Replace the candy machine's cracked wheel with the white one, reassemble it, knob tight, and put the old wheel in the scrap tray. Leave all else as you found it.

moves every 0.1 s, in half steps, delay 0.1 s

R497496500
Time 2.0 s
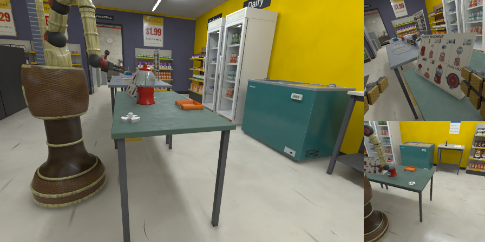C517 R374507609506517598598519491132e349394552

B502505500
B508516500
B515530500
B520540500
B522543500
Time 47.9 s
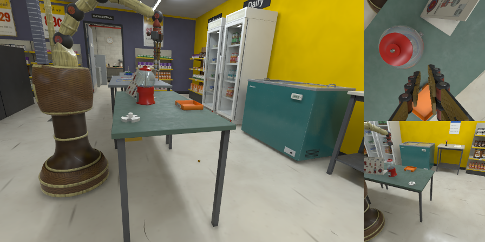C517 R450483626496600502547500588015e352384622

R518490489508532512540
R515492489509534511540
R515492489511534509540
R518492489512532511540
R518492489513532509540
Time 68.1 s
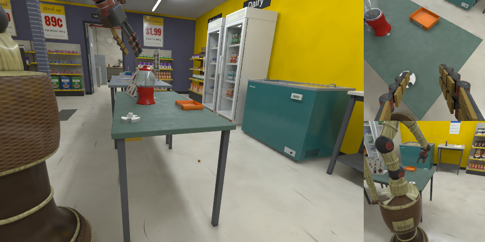C517 R446483460530576557589500454060e347360424

B478457510
B478458510
B479460510
B480462509
B481464509
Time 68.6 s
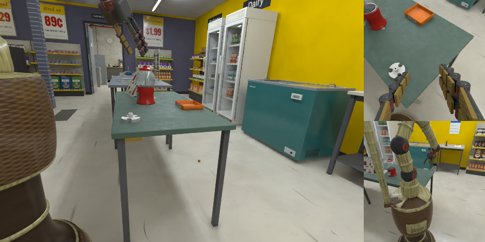C517 R456483442527576559591500458060e358360401

B482465509
B483467508
B483469507
B484470507
B486472507
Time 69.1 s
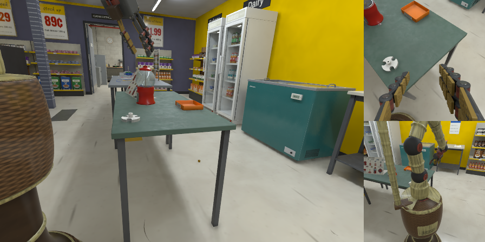C517 R464483427525576559592500461060e368360383

B487475506
B487477505
B489479505
B490481505
B491483504
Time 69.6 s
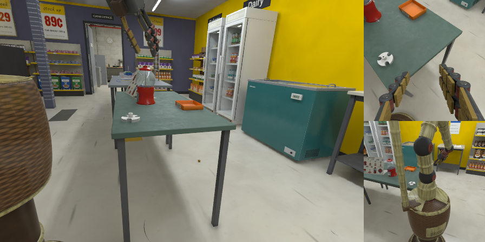C517 R470483417524576560593500463060e375360371

B492486503
B494488503
B495490503
B496493502
B497495501
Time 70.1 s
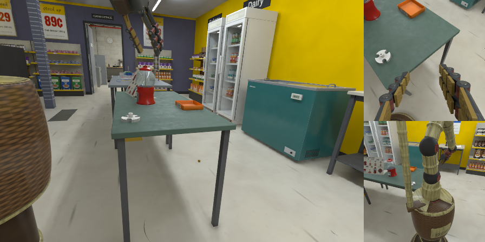C517 R473483412523576560593500464060e380360363

hold
hold
B501497502
B502493504
B502490505
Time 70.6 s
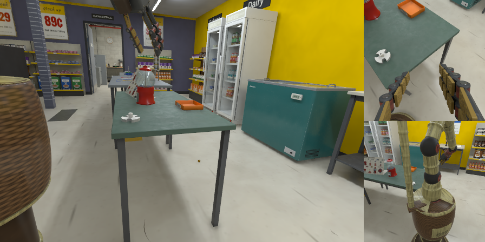C517 R474483411523576560593500464060e381360362

B503487507
B504484509
B505481511
B505477513
B506473514
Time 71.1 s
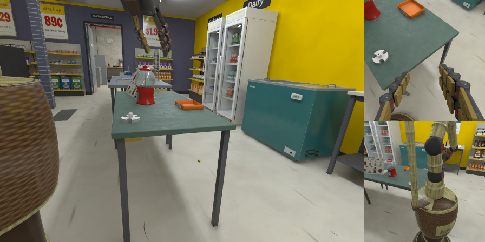C517 R480483412521576561595500467060e388360360

B507470516
B508468518
B508465519
B509462520
B510459522
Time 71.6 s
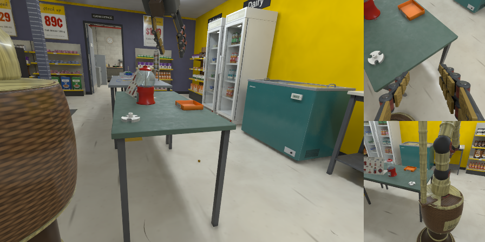C517 R493483415517576562596500474060e404360357

B511456524
B512453526
B512450527
B513448528
B513446530
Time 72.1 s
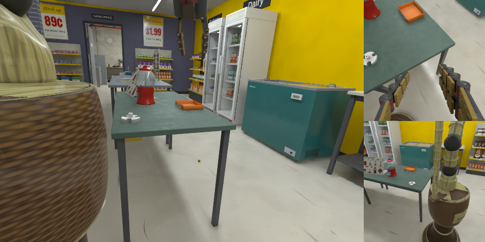C517 R512483420511576564599500483060e428360354

B514444531
B515442532
B515440533
B515438534
B516436535
